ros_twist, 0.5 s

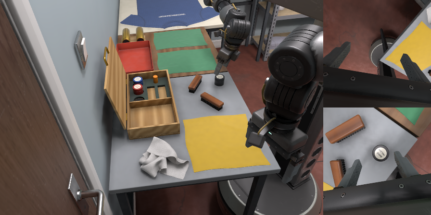R 187 -286 896, 11 -25 -96, -92 -40 0, 72. L 478 259 1036, 0 0 -100, 0 -100 0, 110. Camera 852 500 1553, -31 -69 -66, -89 46 -6

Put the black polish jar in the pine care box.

right_twist: {linear: {x: -0.018, y: 0.006, z: -0.002}, angular: {x: 0.01, y: 0.00, z: -0.02}}
right_gripper: {position: 0.072}
left_twist: {linear: {x: 0.000, y: 0.000, z: 0.000}, angular: {x: 0.00, y: 0.00, z: 0.00}}
left_gripper: {position: 0.110}
